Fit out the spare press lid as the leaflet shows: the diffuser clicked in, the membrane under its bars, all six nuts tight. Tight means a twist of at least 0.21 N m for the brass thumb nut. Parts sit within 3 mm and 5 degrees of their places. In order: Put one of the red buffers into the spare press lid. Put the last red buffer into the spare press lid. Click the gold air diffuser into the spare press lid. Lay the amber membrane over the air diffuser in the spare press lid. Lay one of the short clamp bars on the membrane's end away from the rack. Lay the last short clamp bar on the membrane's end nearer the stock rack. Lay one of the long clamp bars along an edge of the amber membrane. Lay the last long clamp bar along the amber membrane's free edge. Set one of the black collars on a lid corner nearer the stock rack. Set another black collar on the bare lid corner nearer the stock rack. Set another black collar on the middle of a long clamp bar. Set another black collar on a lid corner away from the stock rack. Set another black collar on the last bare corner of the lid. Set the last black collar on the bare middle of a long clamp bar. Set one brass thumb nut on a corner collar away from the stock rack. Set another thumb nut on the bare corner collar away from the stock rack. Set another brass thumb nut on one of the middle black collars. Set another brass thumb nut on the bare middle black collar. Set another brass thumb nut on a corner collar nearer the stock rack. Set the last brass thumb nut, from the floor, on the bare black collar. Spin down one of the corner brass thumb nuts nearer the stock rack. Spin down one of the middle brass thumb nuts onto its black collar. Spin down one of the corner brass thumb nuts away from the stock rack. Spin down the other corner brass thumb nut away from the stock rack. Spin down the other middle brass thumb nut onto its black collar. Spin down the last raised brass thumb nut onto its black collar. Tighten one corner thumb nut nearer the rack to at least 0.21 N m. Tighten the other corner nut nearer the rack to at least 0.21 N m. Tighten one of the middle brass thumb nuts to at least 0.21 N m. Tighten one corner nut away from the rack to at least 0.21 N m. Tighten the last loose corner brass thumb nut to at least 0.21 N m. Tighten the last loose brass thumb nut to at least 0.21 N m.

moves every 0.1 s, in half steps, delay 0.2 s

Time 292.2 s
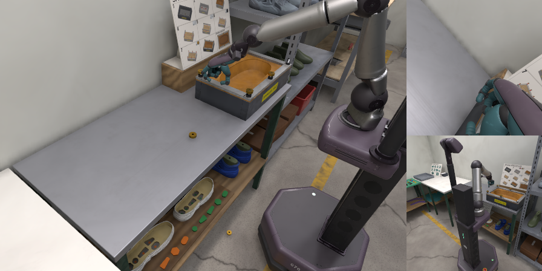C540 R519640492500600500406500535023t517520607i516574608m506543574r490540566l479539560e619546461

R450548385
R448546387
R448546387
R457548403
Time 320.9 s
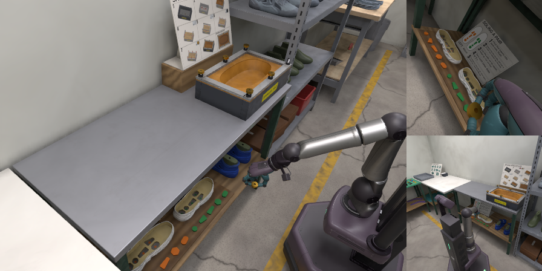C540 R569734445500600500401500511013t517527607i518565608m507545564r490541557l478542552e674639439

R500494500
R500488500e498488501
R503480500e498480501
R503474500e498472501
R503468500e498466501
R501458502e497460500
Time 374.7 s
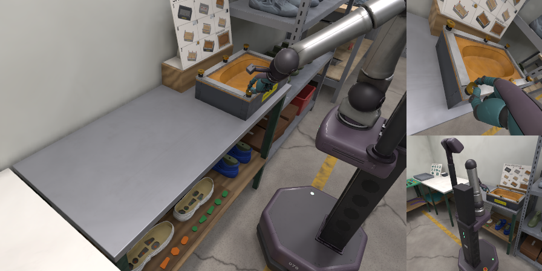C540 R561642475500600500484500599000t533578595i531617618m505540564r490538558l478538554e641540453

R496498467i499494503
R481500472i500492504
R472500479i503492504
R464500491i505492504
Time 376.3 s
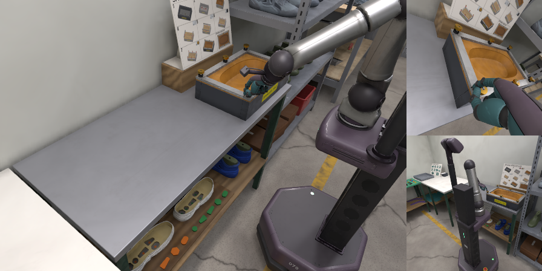C540 R554641470500600500484500599000t533578595i529609622m505540564r490538558l478538554e636541449

R453472543500492500500i501499500
R444482574500488500500
R439492592500484500500
R435498600500482500500
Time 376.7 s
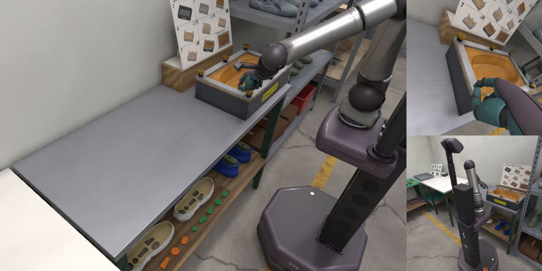C540 R548637473500600500481500598000t533578595i528610621m505540564r490538558l478538554e633542449

R435502603500482503500
R435502603500482503500
R437502601500482503500
R437502599501482502500
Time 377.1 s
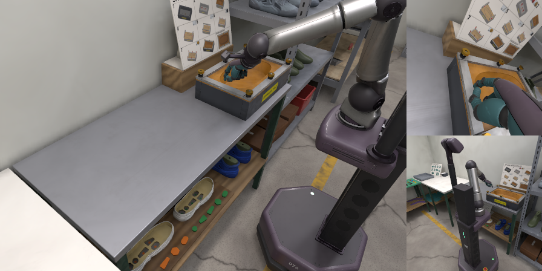C540 R536637491501600500471500596000t533578595i529610621m505540564r490538558l478538554e625544451

R444510585501484502500
R453524561501488502500
R462526530
R470518499
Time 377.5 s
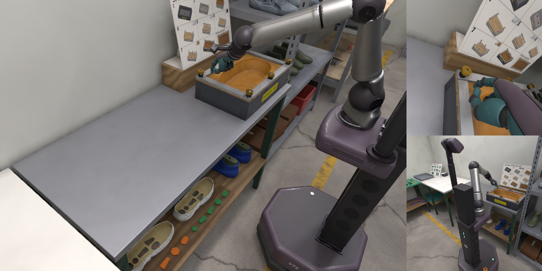C540 R525638507501600500461500592000t533578595i529610621m505540564r490538558l478538554e615548456

R473506481
R475500474
R473498478
R467498483
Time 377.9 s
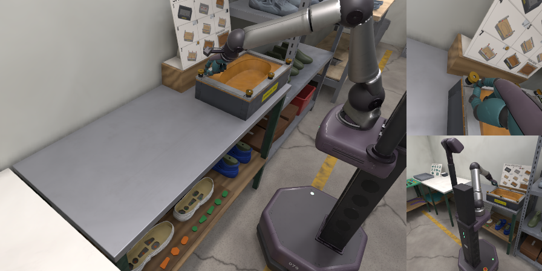C540 R519642508501600500460500592000t533578595i527610621m505540564r490538558l478538554e608552457

R464500494i503503499
R468500512i504504499
R478498527i504505498
R489498536i504506498
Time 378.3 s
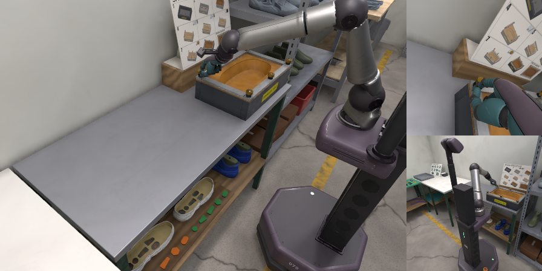C540 R513642505500600501460500592000t533578595i527606623m505540564r490538558l478538554e605554456

R503498537
R518498537i500507497
R529496528i497506498
R538496520
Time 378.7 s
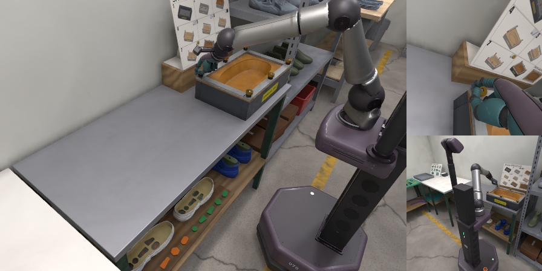C540 R510642510500600500459500591000t533578595i534609622m505540564r490538558l478538554e602556458

R541498505i494500500
R538500489i496498501
R530500477i496498501
R517500467i498496502
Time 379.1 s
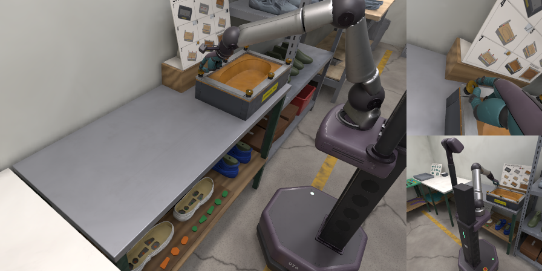C540 R516641513500600500459500591000t533578595i531618618m505540564r490538558l478538554e605554459

R509498471i500495502
R503500479i501494503
Ri501493503
Ri502492503
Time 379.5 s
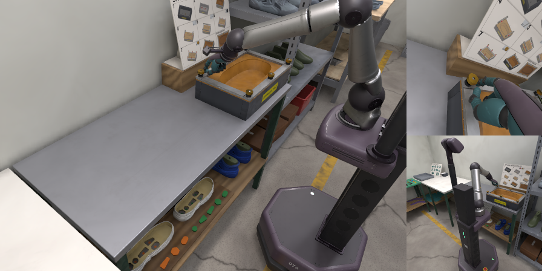C540 R519642509500600501460499592000t533578595i526616619m505540564r490538558l478538554e608552457

Ri502492503
hold
R498498494i503496501
R490498485i503501499
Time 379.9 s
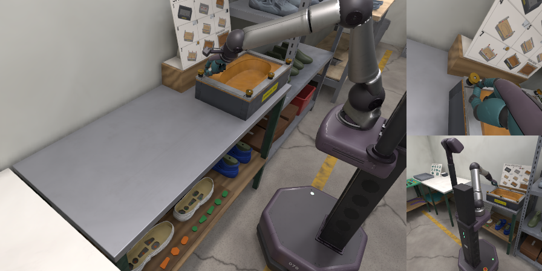C540 R519642508500600501460499592000t533578595i526608622m505540564r490538558l478538554e608552456

R480498483i502504499
R473498486i500503499
R470498499i500504499
R472498513i500504499
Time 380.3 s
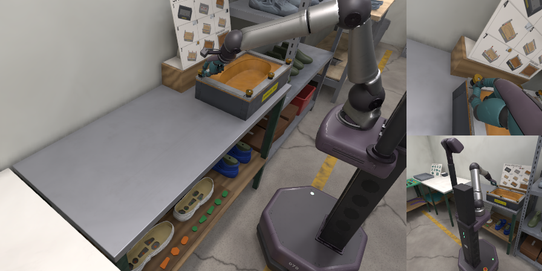C540 R516642505500600500460500592000t533578595i529607622m505540564r490538558l478538554e607553456

R480498525i501505498
R490498535
R503498537i500505498
R518498537i499507498
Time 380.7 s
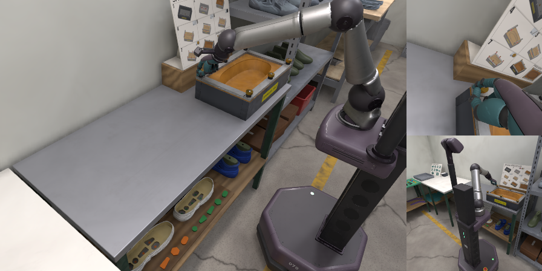C540 R511642507500600500459500591000t533578595i530606623m505540564r490538558l478538554e603555457

R529496531i498506498
R538496520i497503499
R541498505i496498501
R538500489i495497501
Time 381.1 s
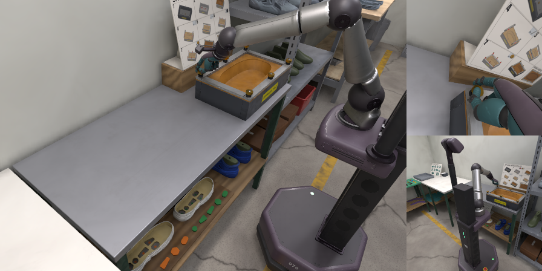C540 R512642512500600500459500591000t533578595i533616619m505540564r490538558l478538554e603555459

R530500477i495495502
R520500468i497495502
R506500464i499494502
R491500465i500494503
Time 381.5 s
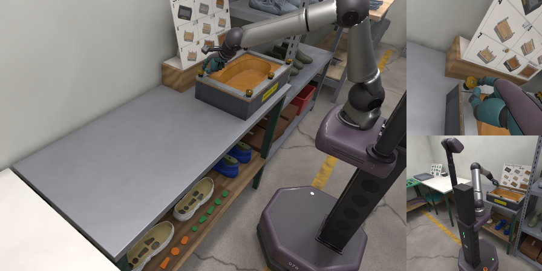C540 R518641511500600501460499592000t533578595i526618618m505540564r490538558l478538554e607552458

R478500471i503494503
R469500482i505494503
R464500491i508493503
R461502504i511495502
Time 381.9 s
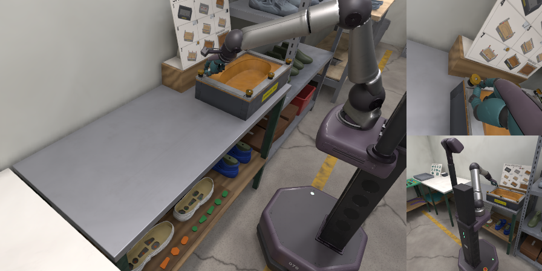C540 R517641507500600501462499592000t533578595i519612620m505540564r490538558l478538554e607553456

R473502523i508499500
R490498535i504504499
R504496536i501503499
R517496533i499504499
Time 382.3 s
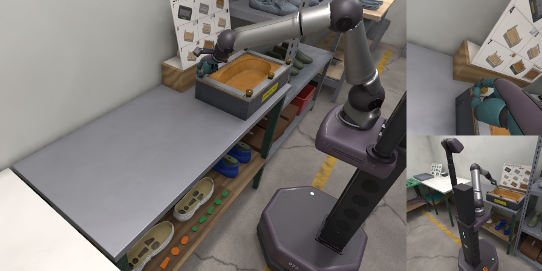C540 R510642507500600501460500592000t533578595i530602624m505540564r490538558l478538554e603556456

R529498528i497505499
R539498522i495506498
R545498509i492504499
R543498492i491499501
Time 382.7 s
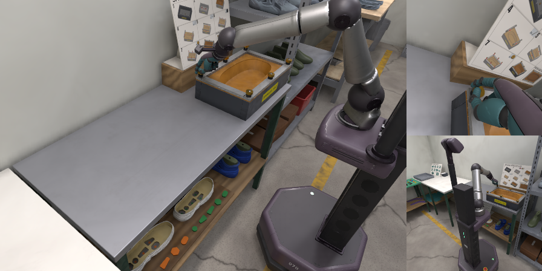C540 R512642512500600500458500591000t533578595i536611621m505540564r490538558l478538554e603555459

R530500474i494497501
R517500464i498496502
R504500465i499495502
R490500467i500495502
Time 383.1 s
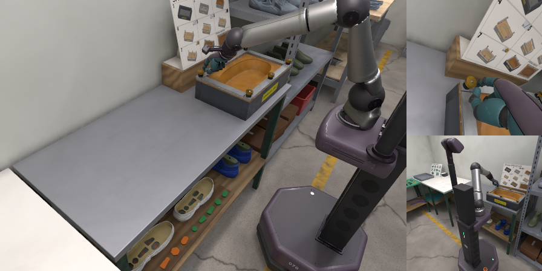C540 R518641511500600500460500592000t533578595i526615619m505540564r490538558l478538554e607552458

R478500474i503494502
R469500482
R464500491i509496502
R464502507i510499501
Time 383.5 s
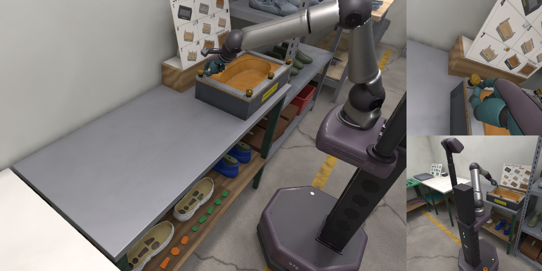C540 R517641506500600501461499592000t533578595i520609621m505540564r490538558l478538554e607553455

R477500525i505502500
R490496535i503505498
R503496534i500503499
R516498534i499504499
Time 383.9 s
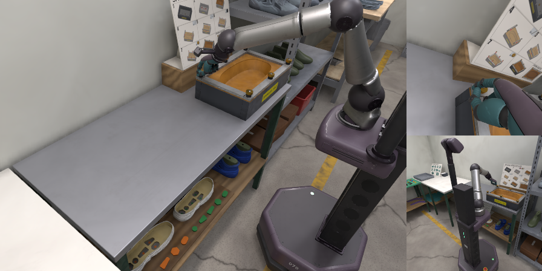C540 R511642507500600501460500592000t533578595i530604623m505540564r490538558l478538554e603556456

R527498529i499506498
R539498522i497505498
R545498509i494503499
R542498491i492499501
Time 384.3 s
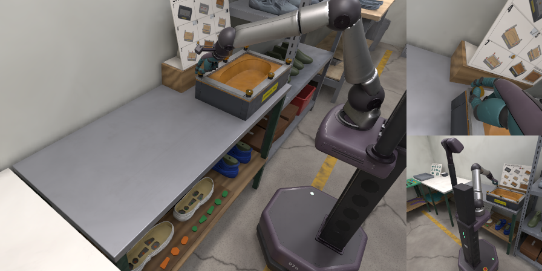C540 R512642512500600500458500591000t533578595i536611620m505540564r490538558l478538554e603555459

R530500474i494494503
R517500464i495493503
R508500467i497492504
Ri499494502
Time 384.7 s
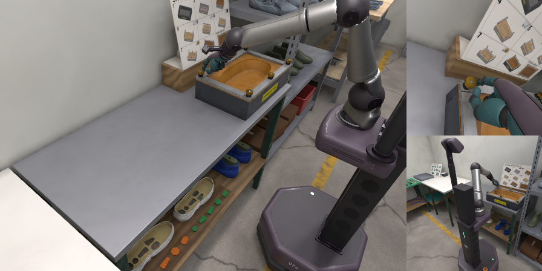C540 R518642511500600501460499592000t533578595i528616619m505540564r490538558l478538554e607552458

Ri500495502
hold
Ri502495502
hold
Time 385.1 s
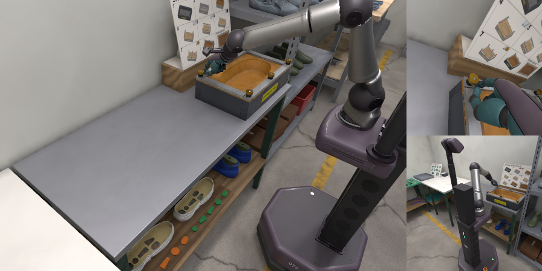C540 R519642508500600501460499592000t533578595i524611621m505540564r490538558l478538554e608552456

Ri504498500
R499498496i503502499
R491498487i502503499
R480498483i502502499
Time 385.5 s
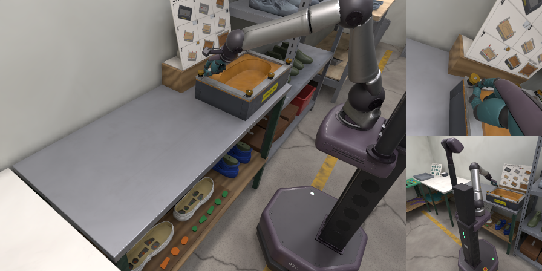C540 R518642507500600501460500592000t533578595i527606622m505540564r490538558l478538554e608552456

R470498486i503503499
R467498499
R469498513
R480498525i502505498
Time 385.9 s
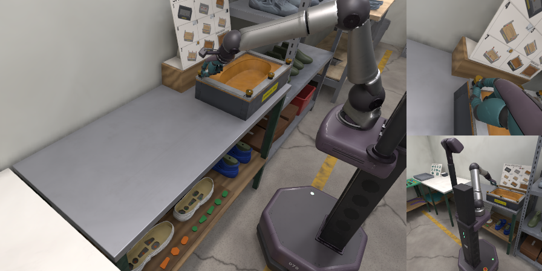C540 R515642505500600500460500592000t533578595i528606622m505540564r490538558l478538554e606553455

R489498536i502507498
R503498537i500506498
R516498537i499506498
R527496529
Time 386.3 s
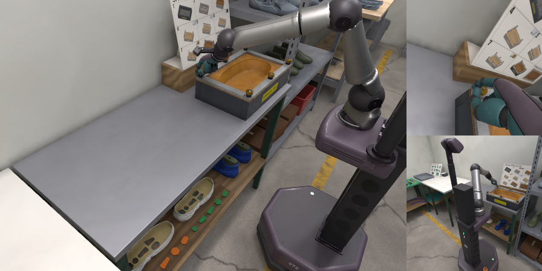C540 R510642508500600500459500591000t533578595i532608622m505540564r490538558l478538554e602556457

R538496520
R542498506i496500500
R539498490i496499501
R529500475i495495503
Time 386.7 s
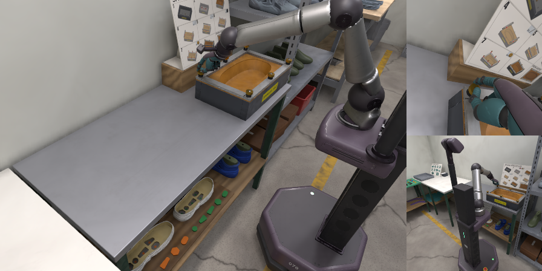C540 R514642513500600500459500591000t533578595i533617618m505540564r490538558l478538554e604555459

R518500466i496493504
R506500464i498492504
R491500465i500492503
R479500473i502493503
